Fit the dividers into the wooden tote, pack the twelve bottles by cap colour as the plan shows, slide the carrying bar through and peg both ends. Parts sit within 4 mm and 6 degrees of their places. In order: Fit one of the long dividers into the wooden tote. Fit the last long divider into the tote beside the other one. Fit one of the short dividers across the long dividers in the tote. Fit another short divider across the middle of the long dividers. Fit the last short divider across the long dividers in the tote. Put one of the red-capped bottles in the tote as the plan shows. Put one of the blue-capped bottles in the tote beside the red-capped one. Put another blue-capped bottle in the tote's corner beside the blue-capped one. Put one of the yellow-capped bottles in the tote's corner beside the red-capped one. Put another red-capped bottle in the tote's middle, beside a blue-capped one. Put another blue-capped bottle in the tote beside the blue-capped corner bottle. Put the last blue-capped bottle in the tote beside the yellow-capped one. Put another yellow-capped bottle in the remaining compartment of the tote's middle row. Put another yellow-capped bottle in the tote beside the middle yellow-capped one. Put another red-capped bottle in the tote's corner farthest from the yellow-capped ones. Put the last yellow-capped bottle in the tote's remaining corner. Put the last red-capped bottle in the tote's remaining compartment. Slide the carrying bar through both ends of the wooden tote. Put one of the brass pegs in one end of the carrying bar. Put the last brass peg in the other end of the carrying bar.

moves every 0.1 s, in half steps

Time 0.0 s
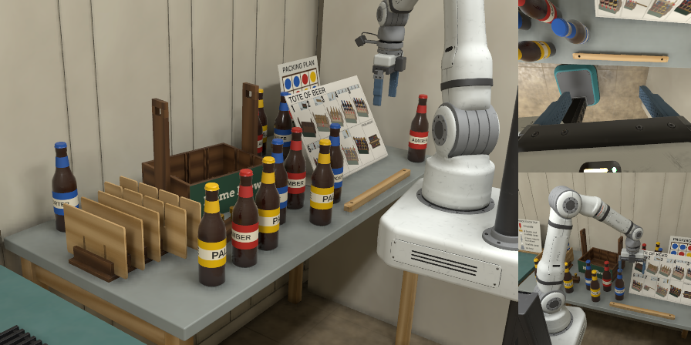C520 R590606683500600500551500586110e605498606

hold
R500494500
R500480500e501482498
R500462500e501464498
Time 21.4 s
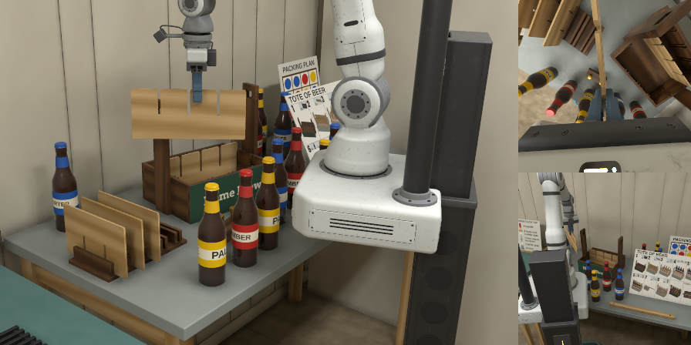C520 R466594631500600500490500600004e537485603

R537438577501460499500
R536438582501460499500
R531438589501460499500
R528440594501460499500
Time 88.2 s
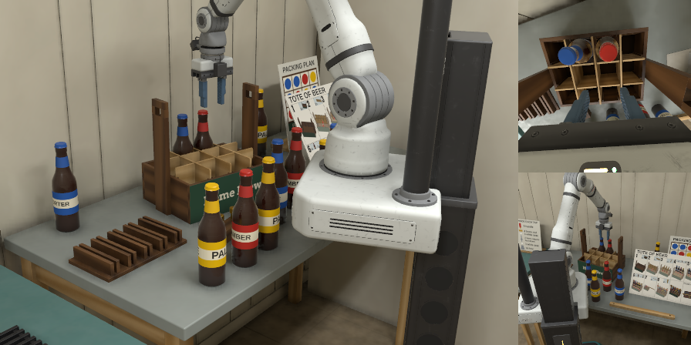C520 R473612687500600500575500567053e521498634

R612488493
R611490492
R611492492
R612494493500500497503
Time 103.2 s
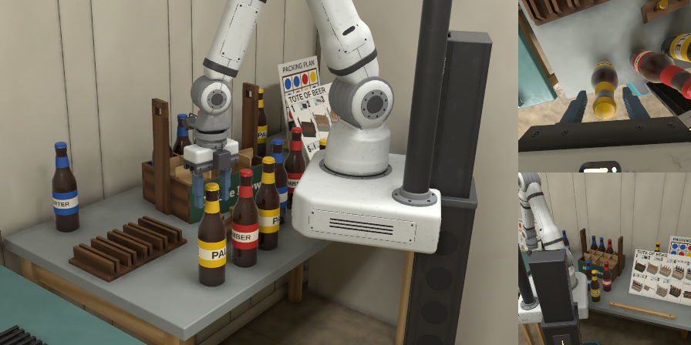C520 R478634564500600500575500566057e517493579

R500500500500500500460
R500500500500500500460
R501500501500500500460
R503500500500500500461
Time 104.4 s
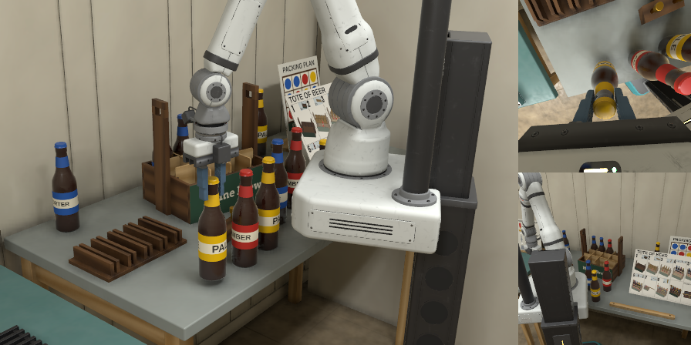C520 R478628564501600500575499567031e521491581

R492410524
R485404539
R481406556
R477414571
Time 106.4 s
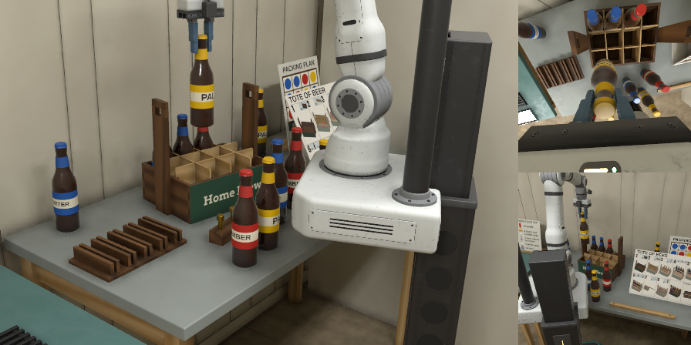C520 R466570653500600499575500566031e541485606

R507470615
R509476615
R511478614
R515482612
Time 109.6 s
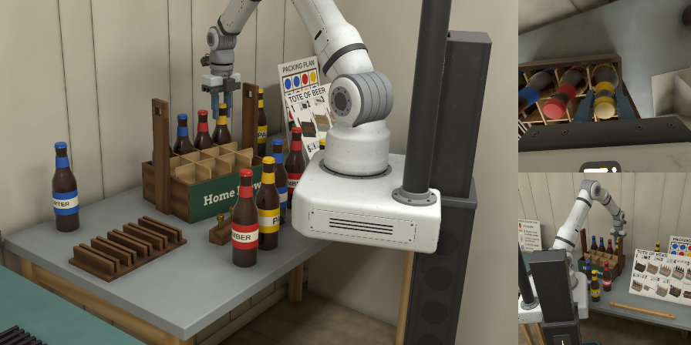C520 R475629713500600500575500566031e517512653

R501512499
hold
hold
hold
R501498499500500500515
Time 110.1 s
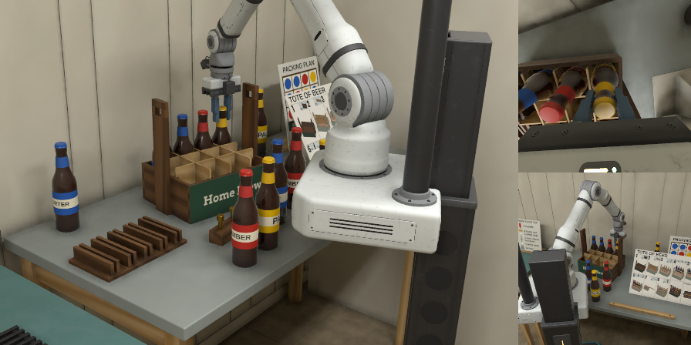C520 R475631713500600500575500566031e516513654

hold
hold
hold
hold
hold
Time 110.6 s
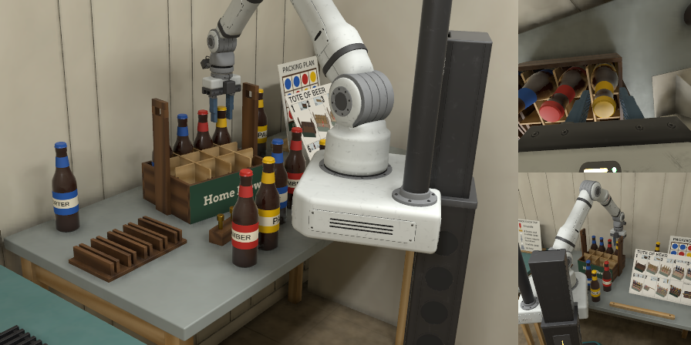C520 R476631713500600500575500566046e516513654

R500490500
R500470500
R500442500
R500416500
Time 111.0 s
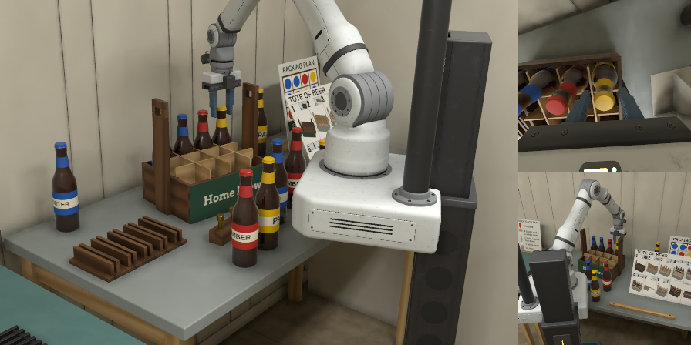C520 R476627713500600500575500566046e518510652

R500400500
R500392500
R507398493
R522412482
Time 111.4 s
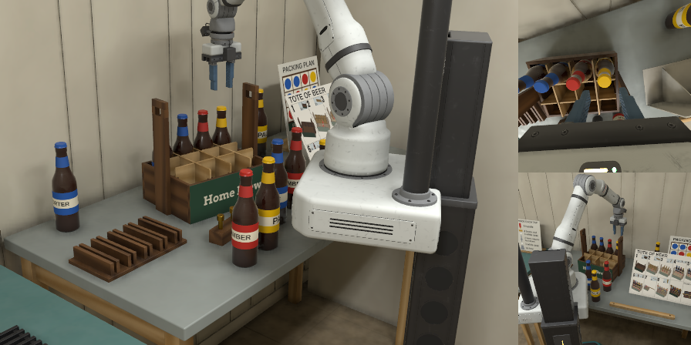C520 R476604712500600500575500566046e523503645

R546434465500500500504
R569454448
R584472435500500500506
R588488430
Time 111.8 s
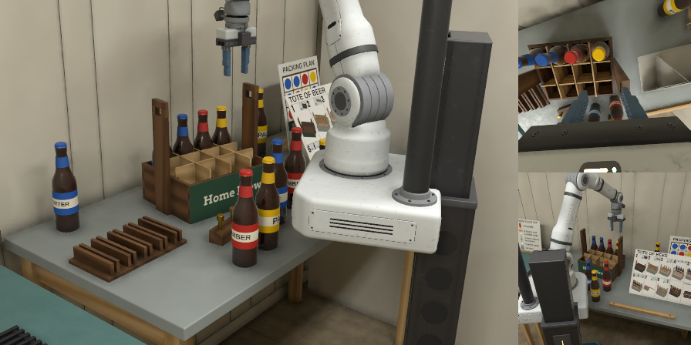C520 R488594703499600501575500566054e533493633

R590502429
R590512429
R588518430
R587524432
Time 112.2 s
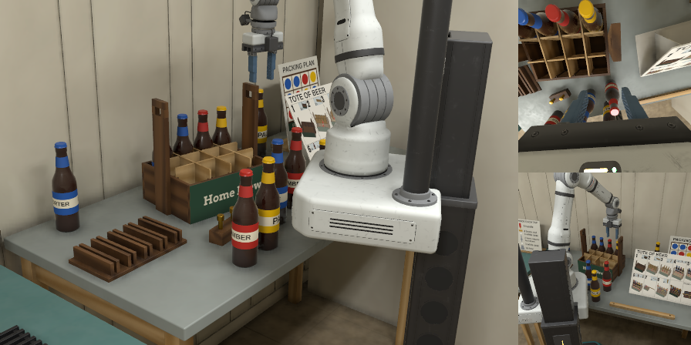C520 R504595690499600501575500566054e544486620

R585534433499500499503
R583544436
R572554443
R558562454
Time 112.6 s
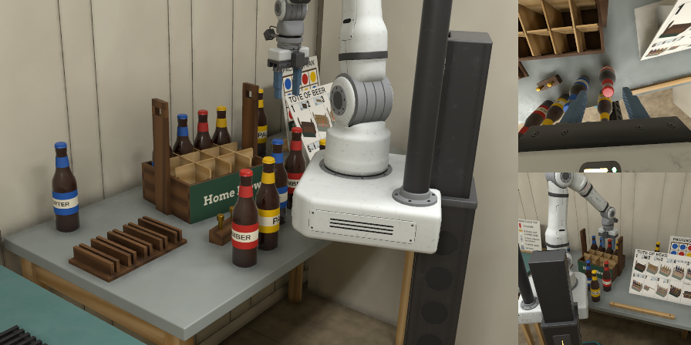C520 R523604675499600500575500567057e551484611

R539562469
R520554484
R509536495
R503516497
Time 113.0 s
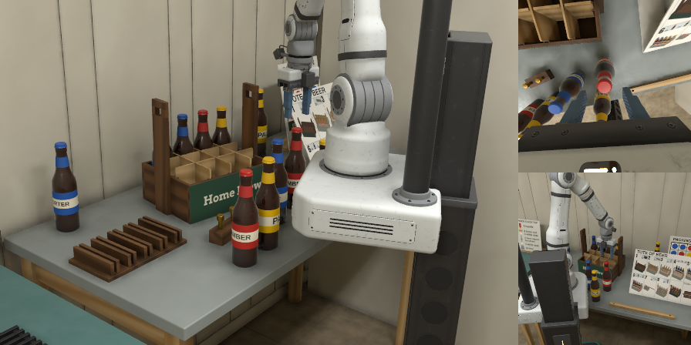C520 R529615671500600500575500567057e550485616

hold
hold
R499500501
R500512500
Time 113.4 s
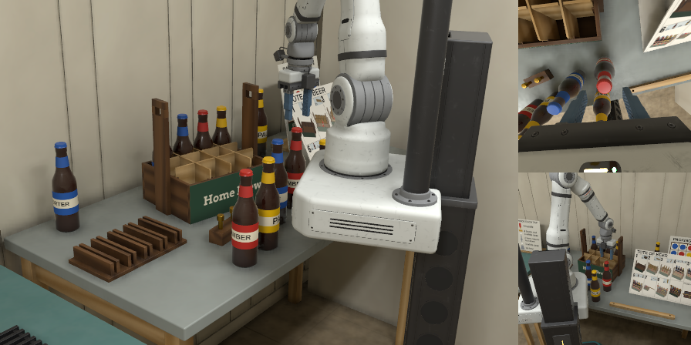C520 R529616670500600500575500567057e550485616

R501532499
R502552496
R501564499
R500564500
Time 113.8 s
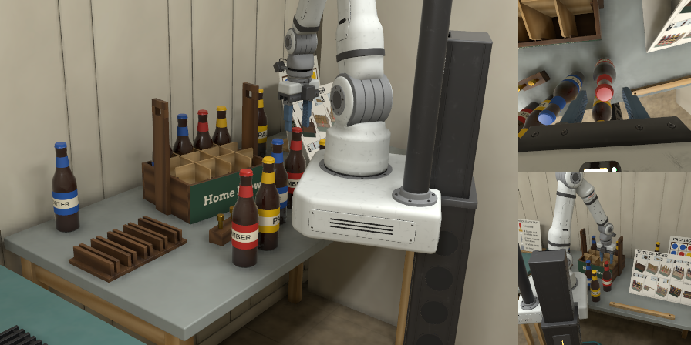C520 R529625670500600500575500567057e546488624

R500554500
R500538500
R500518500501500499500
hold
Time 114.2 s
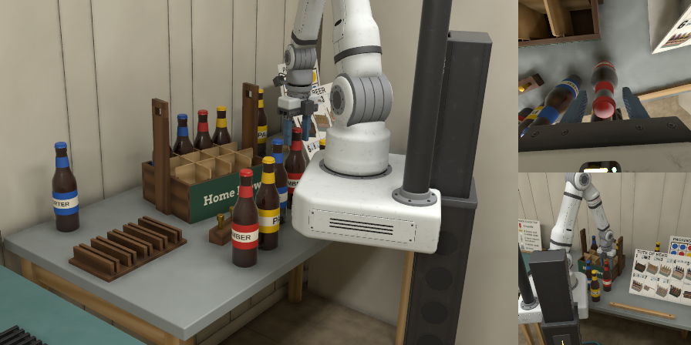C520 R529633670500600500575500567057e543491633

hold
R501498499500500500460
R501498499500500500460
R500500500500500500460
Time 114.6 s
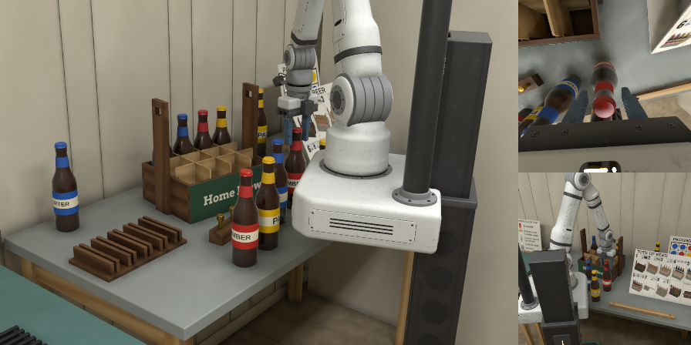C520 R529633670500600500575499567049e543491633

R500500500500500500460
R500500500500500500460
hold
hold
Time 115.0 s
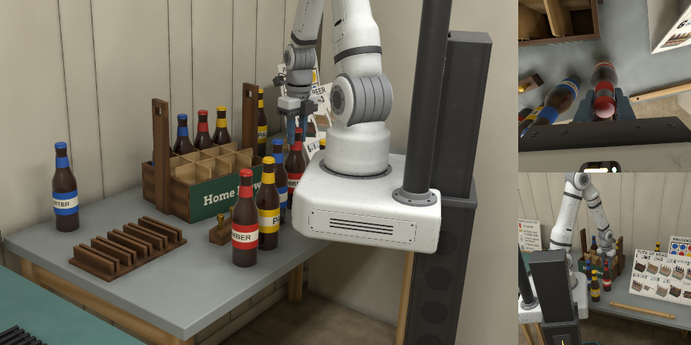C520 R529633670500600500575500567031e543491633

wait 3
R500478500
R497454500
R490424501
R483404502
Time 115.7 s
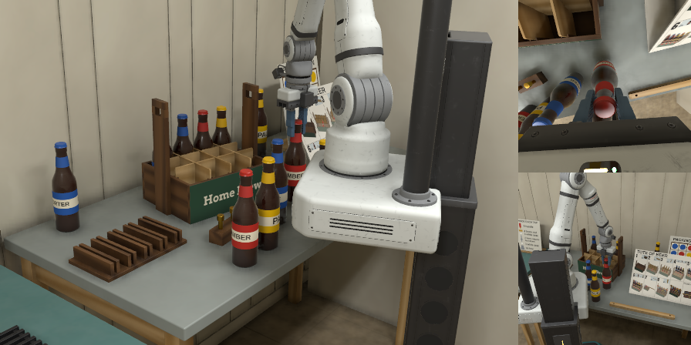C520 R528626670501600500575500567031e546488625

R464394506
R447394506
R432402506
R419410508
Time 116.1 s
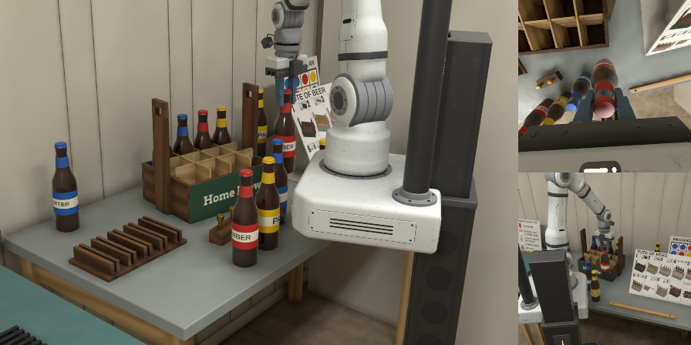C520 R519605671501600500575499566031e550484610

R409422509
R401430511
R395440511
R391448510
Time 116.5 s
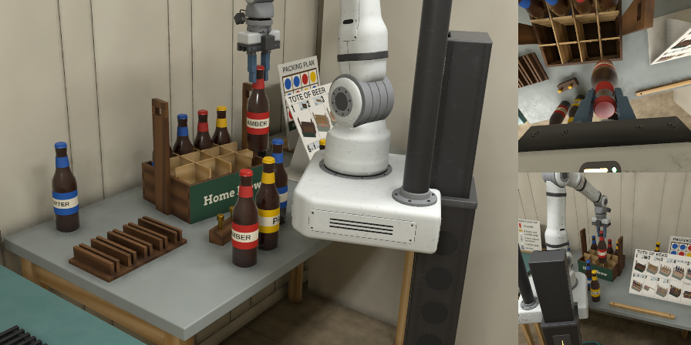C520 R499590673501600500575499566031e547484609

R388456509
R385464509
R384478511
R388494509
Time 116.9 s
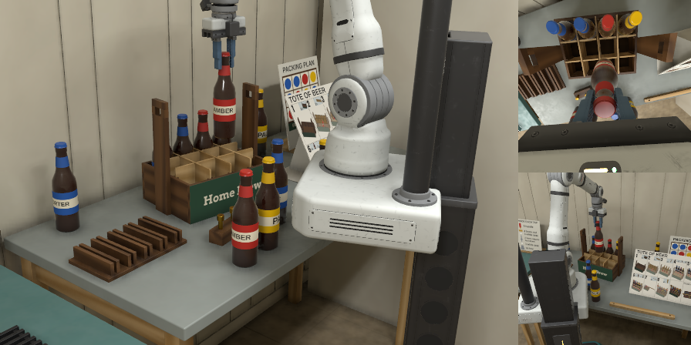C520 R479584674501600500575499566031e537487616

R406518509
R432538504501500501500
R463546502
R487540501
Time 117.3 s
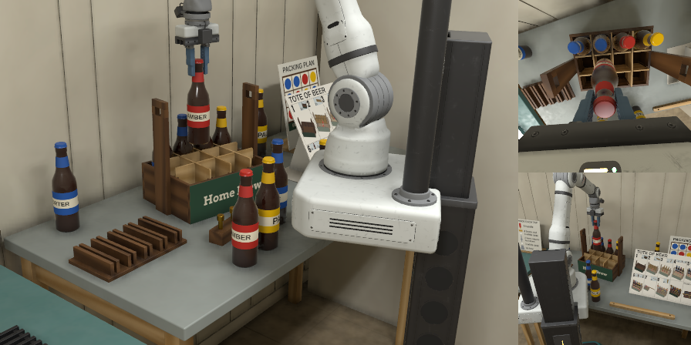C520 R461590676500600501575499566031e526492622

R501524501
hold
hold
R501496499
R501498499
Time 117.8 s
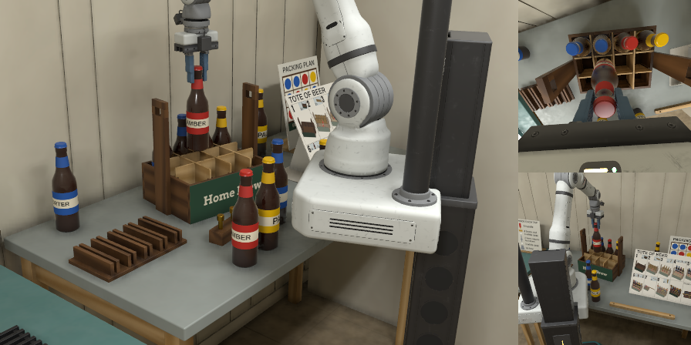C520 R461593676500600501575499566031e524492623

R501512499
R501524499
R501532499
R500532500
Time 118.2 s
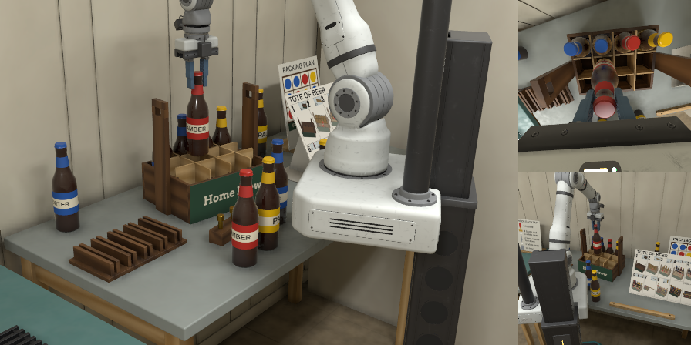C520 R461598676500600501575499566031e523493624

R501534499
R501538499
R501550499
R501564499
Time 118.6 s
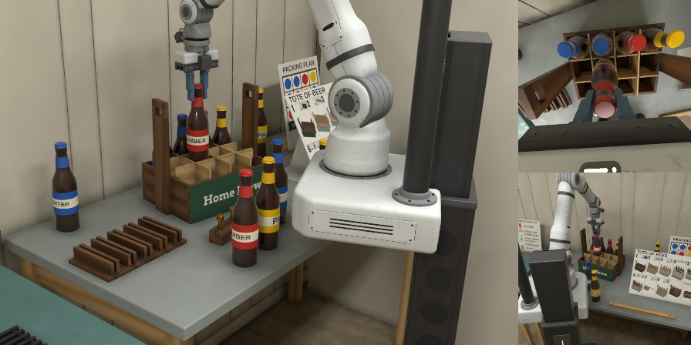C520 R461606676500600501575499566031e520496626

R500574500
R500576500
R501570499
R501560499
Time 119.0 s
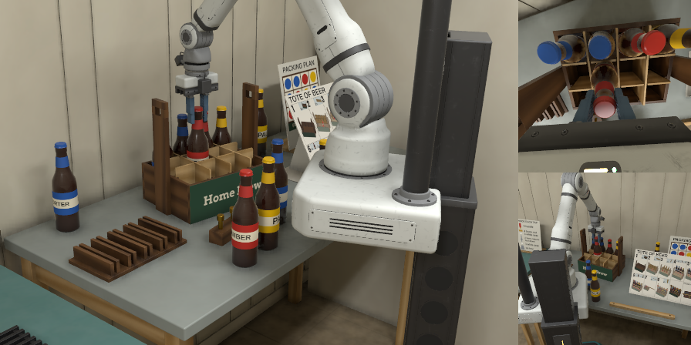C520 R461623676500600501575499566031e513501632

R501544499
R503530500
R503514500
hold
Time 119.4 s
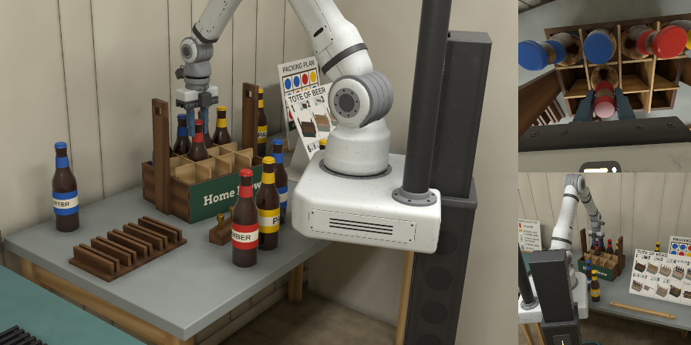C520 R461631676500600501575499566031e510504635

hold
R501502499500500500515
hold
hold
hold
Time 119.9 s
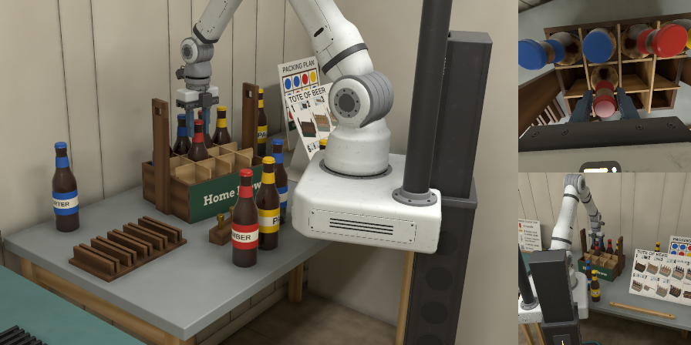C520 R461631676500600501575500566043e510504635

hold
R500498500
R500496500
R500478500
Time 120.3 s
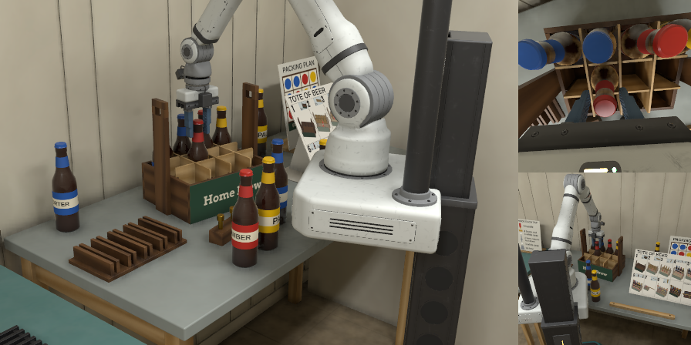C520 R461631676500600501575499566046e510504635

R500458500
R499430499500502500500
R494412497
R482400490500506500500
